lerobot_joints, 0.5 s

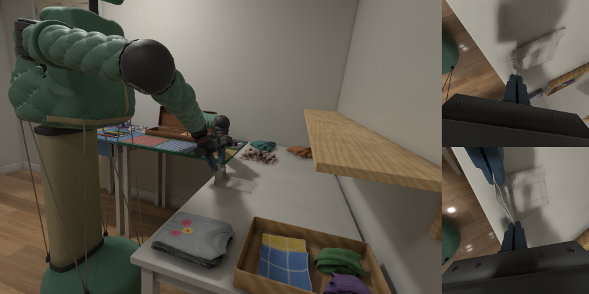R joints 85 19 -116 118 -138 74 28, 618 83 856, 46 5 -88, 88 -9 46, 2. L joints 23 54 -44 123 -118 60 111, 618 179 859, 26 -54 -80, 81 -34 49, 2. Torso joints 755. Base. Camera 931 -850 1213, -29 92 -25, 94 32 8
{"right_j1.pos": 85.1, "right_j2.pos": 18.6, "right_j3.pos": -116.5, "right_j4.pos": 117.9, "right_j5.pos": -137.5, "right_j6.pos": 74.1, "right_j7.pos": 28.4, "right_grip.pos": 2, "left_j1.pos": 22.6, "left_j2.pos": 53.7, "left_j3.pos": -43.6, "left_j4.pos": 123.4, "left_j5.pos": -117.8, "left_j6.pos": 60.1, "left_j7.pos": 111.1, "left_grip.pos": 2, "t1.pos": 755.1, "forward.pos": 0.0, "left.pos": 0.0, "turn_left.pos": 0.0}

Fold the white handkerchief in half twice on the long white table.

{"right_j1.pos": 86.6, "right_j2.pos": 21.0, "right_j3.pos": -111.5, "right_j4.pos": 110.3, "right_j5.pos": -115.4, "right_j6.pos": 66.1, "right_j7.pos": 12.6, "right_grip.pos": 0, "left_j1.pos": 31.8, "left_j2.pos": 48.5, "left_j3.pos": -44.7, "left_j4.pos": 115.9, "left_j5.pos": -108.2, "left_j6.pos": 76.0, "left_j7.pos": 118.8, "left_grip.pos": 0, "t1.pos": 755.0, "forward.pos": 0.0, "left.pos": 0.0, "turn_left.pos": 0.0}
